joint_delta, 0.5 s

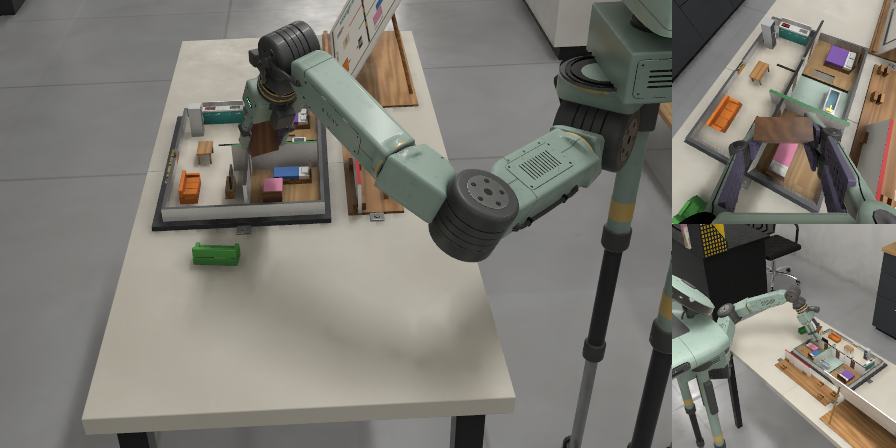R joints -53 93 67 103 74 78 13, 757 -97 125, 24 -52 -82, -91 -42 0, 49. Torso joints 556. Camera 661 1231 838, -1 -83 -56, -100 4 -3

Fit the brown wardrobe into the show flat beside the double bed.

R671502526434478498586495
